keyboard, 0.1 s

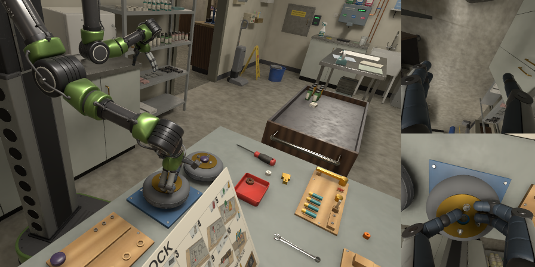R -25 575 634, 1 100 0, -27 0 -96, 18, tips 0 -18 129, 12 17 131, -12 17 130. L -276 454 1492, 7 99 12, -92 1 40, 126, tips 0 75 145, 12 -74 147, -12 -74 147. Base. Camera 648, 6 50 86, 99 -12 0

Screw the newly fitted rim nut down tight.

R> f1
